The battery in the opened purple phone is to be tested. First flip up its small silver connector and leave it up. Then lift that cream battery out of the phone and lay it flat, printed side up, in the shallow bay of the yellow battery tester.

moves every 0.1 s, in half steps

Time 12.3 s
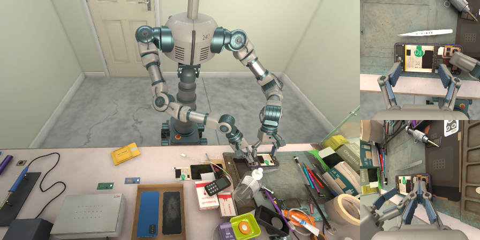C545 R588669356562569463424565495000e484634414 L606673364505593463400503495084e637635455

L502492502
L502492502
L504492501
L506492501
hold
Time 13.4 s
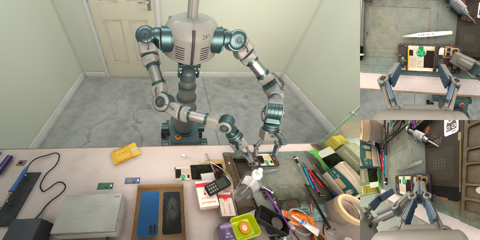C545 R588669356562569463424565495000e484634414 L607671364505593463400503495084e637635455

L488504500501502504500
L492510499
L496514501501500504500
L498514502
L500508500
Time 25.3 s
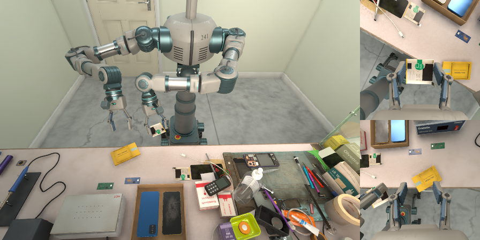C545 R438634371511587452401509494060e377597453 L477644378519593467413500451064e547591401

R412488518498502514500 L488498504500500502500
R425490514498500511500
R445492511499500508500
R467494507499500506500
R485496504
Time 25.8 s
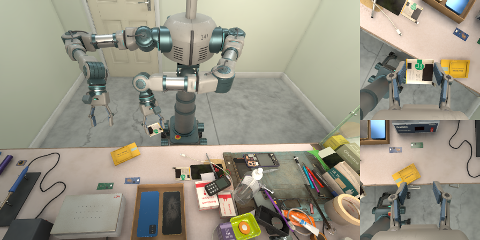C545 R420632374503587450400500494060e373584467 L475644378518593467413500451064e546591402

hold
hold
hold
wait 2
R507496503 L504496501
hold
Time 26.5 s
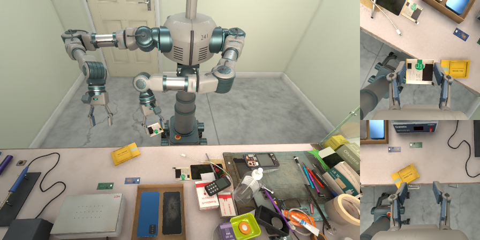C545 R420632374503587450400499494060e373583467 L475644378518593467413500451064e546591402

L504496501
hold
hold
B500499500
B500495500
B500485500
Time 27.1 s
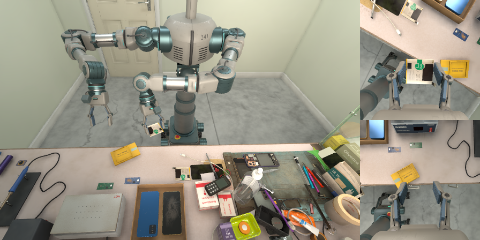C545 R419632374502587450400499494060e372583467 L474644378518593467413500451064e546591402

R498498502 B500471500
B500458499
B500448499
B501441499
B501439499
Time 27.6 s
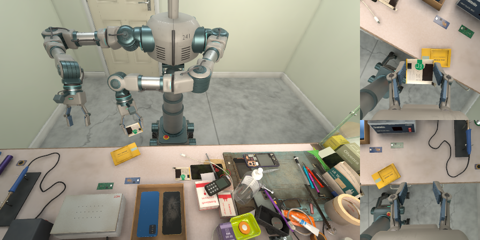C545 R392632373502587450400499494060e349582467 L447644377518593467413500452064e520591401

B500441499
B500445499
B501453500
B501462500
B500473499
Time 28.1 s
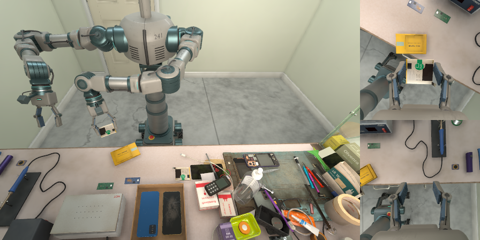C545 R364633372503587450400500494060e321584465 L420645375518593467412500452064e494591399

B500487499
hold
hold
L509496503
hold
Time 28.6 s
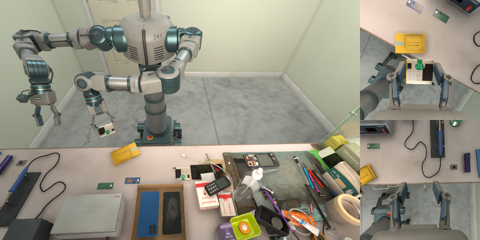C545 R365632373502587450400499494060e318584464 L421644376517593467412499452064e492591398

hold
hold
hold
hold
hold
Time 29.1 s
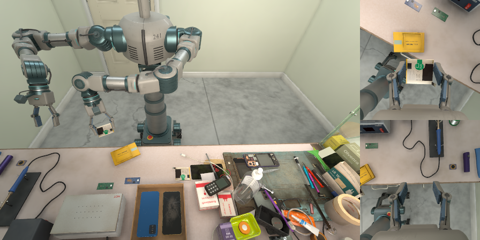C545 R363632373502587450400499495060e317583465 L418644376518593467412500452064e490591399

L512506496 B500500500
L522520486
L534538474
L547550466500498500500
L555560461
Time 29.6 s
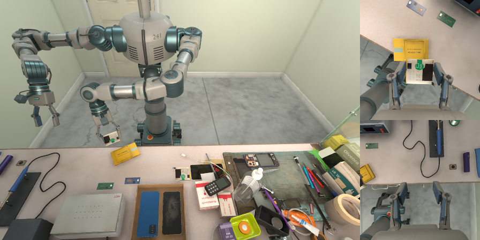C545 R363632373502587450400499495060e317583465 L427654369518593468413500451064e496595398

L555560461
L547556466500498500500
L536548474
L522534484
L511518494
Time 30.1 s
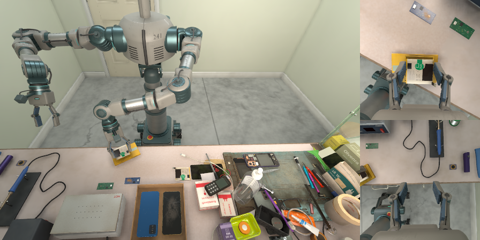C545 R363632373502587450400499495060e317583465 L436668361519593468413500450064e503602397

hold
L502498502
L500496502
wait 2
L500498502
L500500502
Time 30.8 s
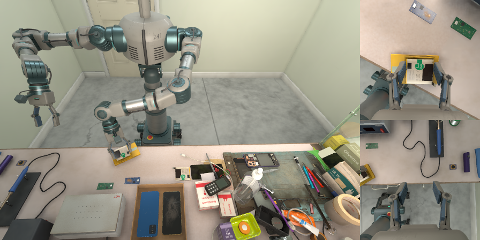C545 R363632373502587450400499495060e317583465 L436669361519593468413500450064e503602397

L500502502
L500504502
L500504502
L500502502
hold
hold
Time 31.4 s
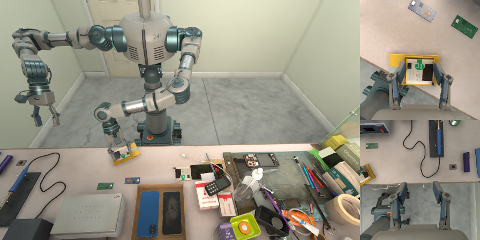C545 R363632373502587450400499495060e317583465 L436670361519593468413500450064e503603398

L502496502
hold
hold
L502496502498500500505
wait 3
L503496504
L503494504
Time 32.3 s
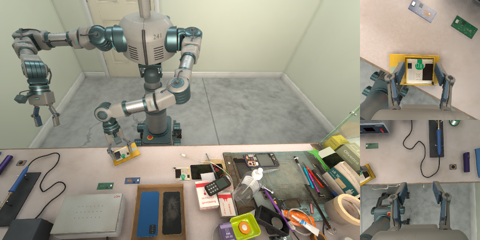C545 R363632373502587450400499495060e317583465 L436670361519593467413500450069e503603398

L502492502
L502486502
L501478504500500500521
L497464509
L494450515
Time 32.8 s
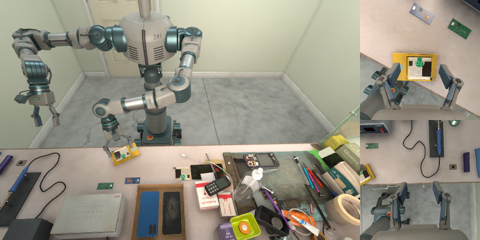C545 R363632373502587450400499495060e317583465 L435664362519593467413500450090e503601397

L486436528
L480426540
L477424546
L477428544
L483444533
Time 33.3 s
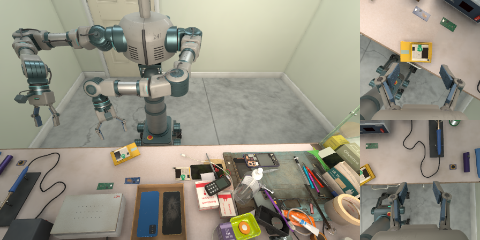C545 R363632373502587450400499495060e317583465 L429646372518593467413500450090e501592396

L490464524
L496480513
hold
hold
hold
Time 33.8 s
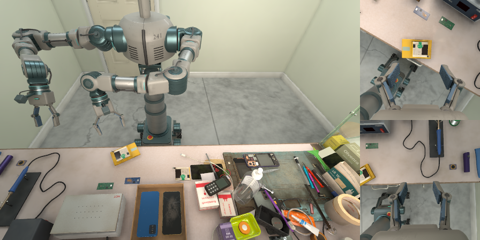C545 R363632373502587450400499495060e317583465 L428643374519593467413500450090e499590396

hold
hold
hold
hold
hold
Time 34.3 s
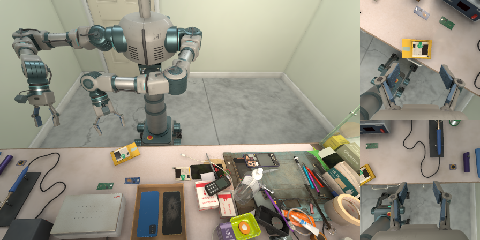C545 R363632373502587450400499495060e317583465 L428643374519593467413500450090e499590396

done
